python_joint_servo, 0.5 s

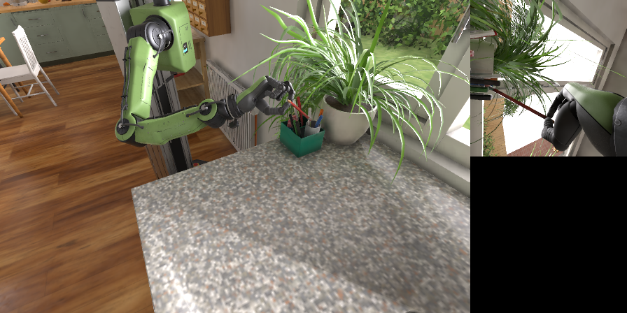R joints 12 51 105 1 5, 625 -366 233, 97 -25 -7, 23 68 70, 0, tips 19 38 107, 19 54 108, 7 45 63, -11 43 56. Torso joints 678. Camera 682 -922 533, -28 70 -66, 94 33 -5
arm.servo_j([0.206, 0.897, 1.837, 0.009, 0.092])
arm.gripper.move(0.000)
arm.move_thumb(0.019, 0.038, 0.107)
arm.move_index(0.019, 0.054, 0.108)
arm.move_middle(0.007, 0.045, 0.063)
arm.move_ring(-0.011, 0.043, 0.056)
torso.move(0.678)

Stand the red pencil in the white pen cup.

arm.servo_j([0.213, 0.788, 1.927, -0.208, -0.031])
arm.gripper.move(0.001)
arm.move_thumb(0.020, 0.051, 0.099)
arm.move_index(0.022, 0.040, 0.098)
